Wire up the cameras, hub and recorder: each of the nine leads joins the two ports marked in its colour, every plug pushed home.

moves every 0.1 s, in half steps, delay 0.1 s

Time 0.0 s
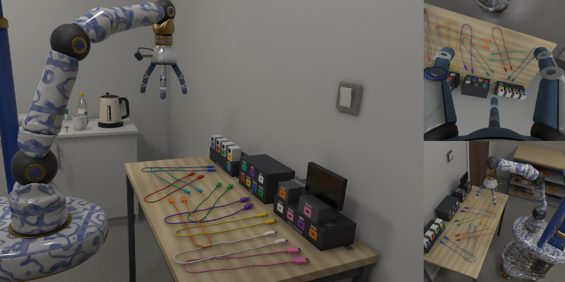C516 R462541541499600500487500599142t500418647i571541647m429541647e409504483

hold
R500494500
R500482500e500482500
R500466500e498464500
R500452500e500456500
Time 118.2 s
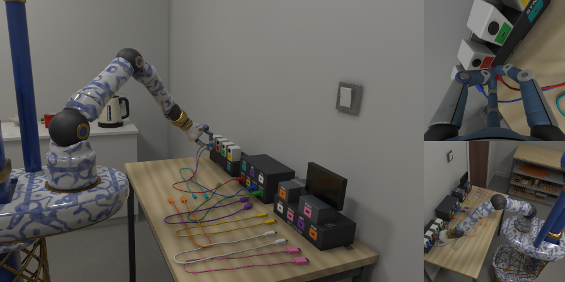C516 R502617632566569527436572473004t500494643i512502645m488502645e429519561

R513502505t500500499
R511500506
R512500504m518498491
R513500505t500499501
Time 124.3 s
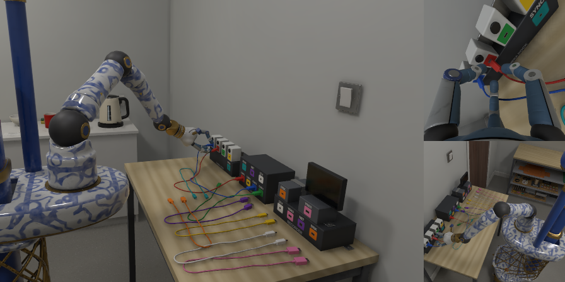C516 R499616631579551534454586479031t500476646i520511647m479511646e417521567

R501514498t500504500i496497500
R501522498501498503500t500504500i495497500m504498500
R503524499t500504500m504498500
R503522499t500504500i495498500
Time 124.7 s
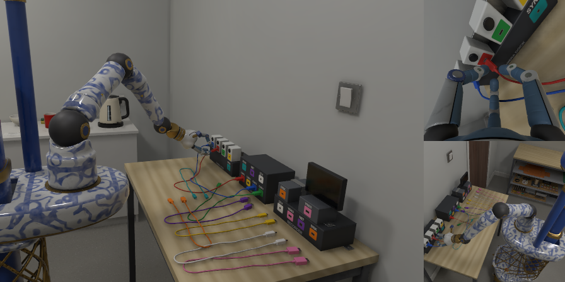C516 R499620630578551535453586479021t500481646i515508647m484509646e418523568

R500514500t500504500i495497500m504498500
R500506500t500504500i495497500m504498500
R502502501t500504500i495497499m504498500
R504498502t500504500i495497499m504498500
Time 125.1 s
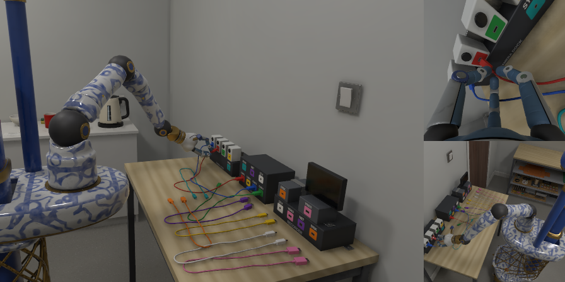C516 R500623630578552535453586479010t500486646i510506647m488507646e419525569

R504494502501500498500t500504500i495497499m504498500
R504492502503500495500t500504500i495497500m504498500
R502492501503500490500t500504500i495497500m504497500
R502492501505502487500t500504500i499499499m505496499
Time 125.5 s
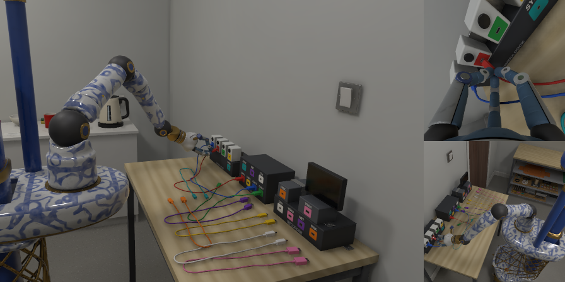C516 R500622631580549536455587480004t500491646i507505648m490507647e419526569

R502490501509502482500t500505500m502498499
R501490503508502480500t500505500
R499492502508502480500t500506500
R502492501508502480500t500503499i498497498m503497498
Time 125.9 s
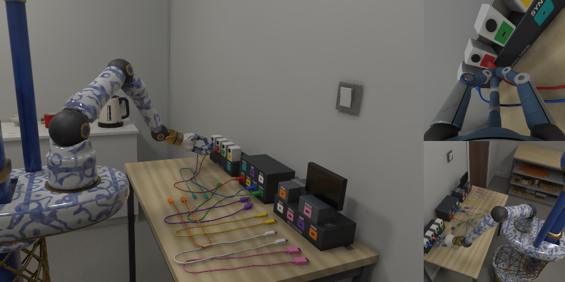C516 R500620631586535537468594486002t500495648i508507648m491507648e417530572

R508494502505500487500t500505496i492494495m509494495
R512494504t500505496i490492494m510493494
R518494505t500502498i493494496m507494496
R520494506
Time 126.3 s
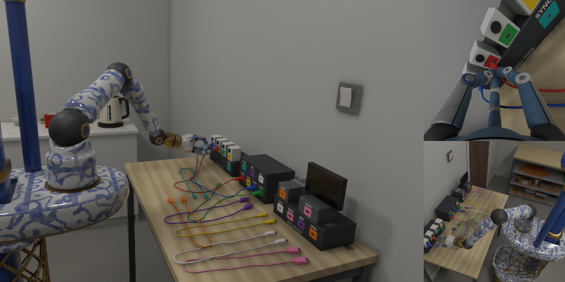C516 R500619631588530538473596488002t500497646i508508648m490507648e416532573

R520494506m508494496
Rt500503498i491492495m511492494
Rt500502499i492495496m509497496
hold
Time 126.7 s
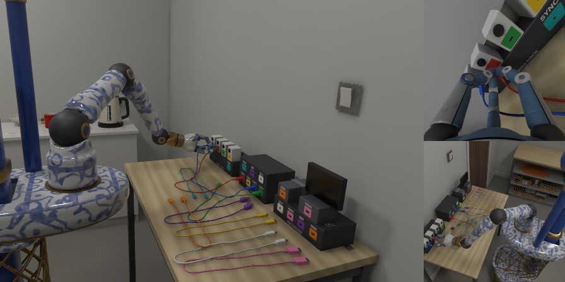C516 R503618632588529537473596488002t500496646i509505648m489504648e417532573

hold
R504498500
R507496499
R509496500
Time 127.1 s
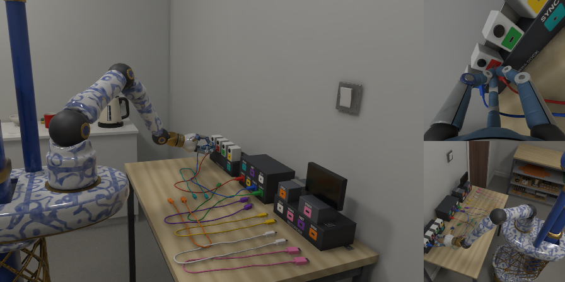C516 R504618632588529538474596488002t500496646i509505648m489504648e417532573

R510496503
R512498504
R512500504
hold
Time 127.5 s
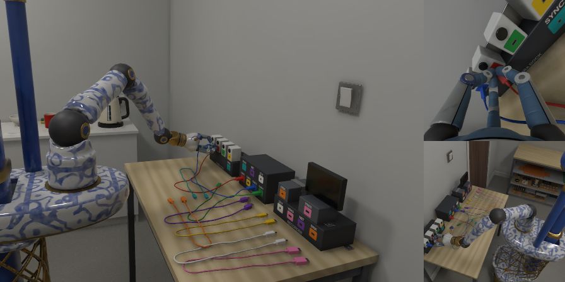C516 R506618633588529537474596488002t500496646i509505648m489504648e419533573

Rm509497496
hold
R500500500
hold
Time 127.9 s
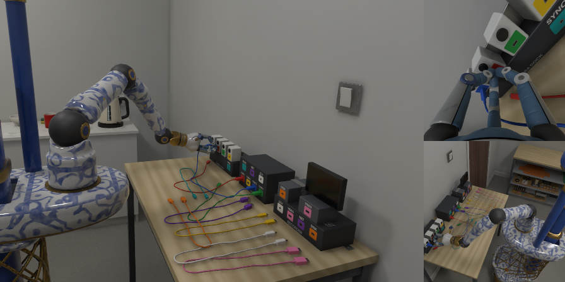C516 R506618633588529538474596488000t500496646i507505647m491504647e419533573

hold
R496498498i495496497m506498497
R490496497
R483492493501500503500e485488499
R480490490499500506500t500502499
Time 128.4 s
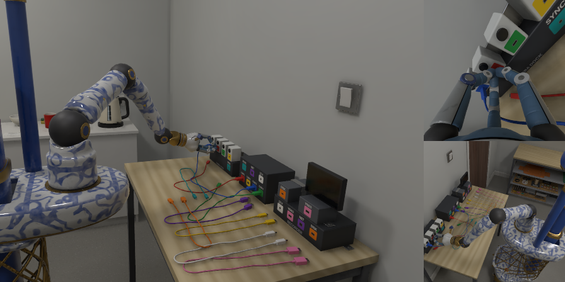C516 R505617633588529538474596488000t500496646i507505647m491504647e419532572

R481492490494500511500t500499499i497498498m503499498
R481496493492502516500t500497500i499499499m502500499
R481496493493502519500t500490500i505503499m496503499
R481496493493500519500t500495501i502501500m500501500
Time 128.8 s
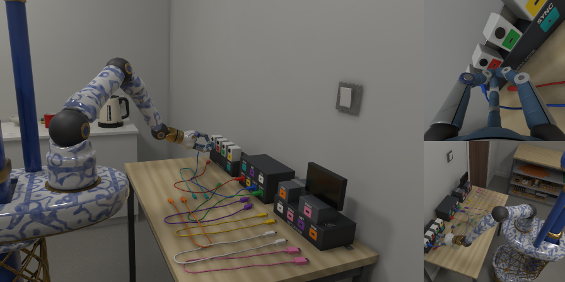C516 R501616631586537536466593485001t500494646i508505647m491505647e416527570

R484496492492500520500t500492500i506503500m495504500
R486496493492500520500t500497500i503501500m497502500
R488496494493500517500t500492500i507504500m493504500
R491498495496500512500t500490500i509505500m491505500
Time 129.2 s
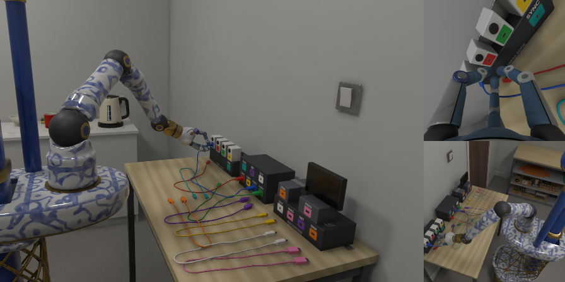C516 R497616629579551534453586480012t500486646i512507647m488507647e416520566

R496500498497500505500
hold
hold
hold
